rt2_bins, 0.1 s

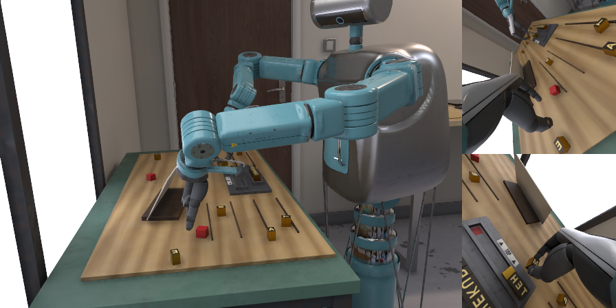R 480 -105 80, -8 -3 -100, 96 25 -9, 9, tips 16 29 124, 16 61 125, 6 45 64. L 596 368 79, 23 -1 -97, 0 100 -1, 26, tips 15 -18 124, 15 -75 125, 7 -44 74. Base. Camera 587 1141 401, -10 -97 -24, -99 12 -4

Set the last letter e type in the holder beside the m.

0 119 135 127 127 130 112 255 128 128 128 128 128 128 128 128 128 135 140 125 128 127 141 186 128 128 128 128 128 128 128 128 128 128 128 128
